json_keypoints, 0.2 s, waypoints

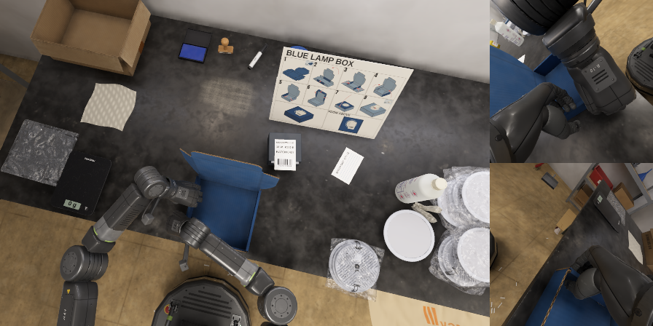R 512 105 24, 8 -16 -98, 1 99 -16, 4, tips 13 35 123, 17 54 125, 3 54 125, -12 56 120, -27 57 108. L 604 117 81, 1 20 -98, 1 98 20, 24, tips 15 -26 124, 21 -64 124, 4 -66 124, -12 -69 122, -28 -71 109. Base. Camera 543 -104 1113, 22 5 -97, 22 -98 0
{"right": {"points": [501.5, 124.2, 142.3, 511.4, 93.2, 26.2, 511.6, 117.1, 22.3], "thumb": [12.8, 35.0, 123.4], "index": [17.2, 54.0, 124.8], "middle": [3.1, 54.4, 124.6], "ring": [-11.9, 55.8, 120.2], "little": [-27.0, 56.5, 108.4]}, "left": {"points": [603.1, 93.5, 198.6, 604.0, 138.8, 85.3, 603.8, 95.3, 76.6], "thumb": [14.8, -25.6, 124.5], "index": [20.8, -63.7, 124.1], "middle": [3.7, -66.2, 123.7], "ring": [-12.4, -68.8, 121.7], "little": [-27.8, -71.0, 109.0]}, "base": [0.0, 0.0, 0.000]}

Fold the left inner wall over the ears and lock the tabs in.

{"right": {"points": [501.6, 124.6, 144.2, 511.5, 95.5, 27.8, 511.7, 115.2, 24.6], "thumb": [13.5, 58.9, 113.5], "index": [19.8, 36.2, 116.6], "middle": [4.4, 46.8, 120.9], "ring": [-11.7, 55.1, 119.6], "little": [-27.0, 56.7, 108.4]}, "left": {"points": [603.2, 94.1, 183.9, 603.5, 142.6, 71.4, 603.2, 95.1, 61.5], "thumb": [14.8, -26.5, 123.8], "index": [20.8, -69.1, 125.6], "middle": [3.7, -68.7, 125.9], "ring": [-12.3, -69.2, 121.2], "little": [-27.8, -71.1, 109.0]}, "base": [0.0, 0.1, 0.000]}
